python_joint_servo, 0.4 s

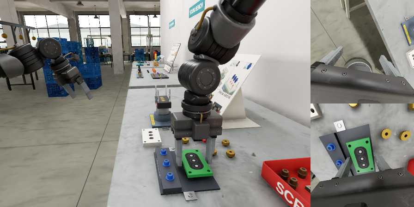R joints 68 50 -118 103 -48 -23 97, 377 -364 27, 0 0 -100, 65 -76 0, 66. L joints -6 2 -16 121 0 -90 16, 426 157 111, 40 -11 -91, -3 -99 11, 110. Torso joints 912. Base. Camera -7 -512 298, 79 54 -29, 56 -83 -2
right.servo_j([1.180, 0.871, -2.062, 1.794, -0.833, -0.403, 1.701])
right.gripper.move(0.066)
left.servo_j([-0.102, 0.036, -0.286, 2.116, 0.004, -1.575, 0.282])
left.gripper.move(0.110)
torso.move(0.912)
base.move(0.000, 0.000, 0.000)

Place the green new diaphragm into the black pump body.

right.servo_j([1.177, 0.874, -2.060, 1.795, -0.829, -0.405, 1.701])
right.gripper.move(0.026)
